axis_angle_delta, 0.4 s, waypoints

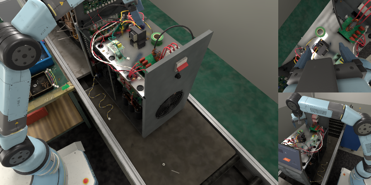R 893 127 642, 31 -24 -92, -54 -84 4, 94. Camera 514 -516 1184, 27 46 -84, 86 -51 -1

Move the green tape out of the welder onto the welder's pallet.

position: 7.0 -1.4 -8.3; rotation: 0.29 0.08 -0.95 12.8
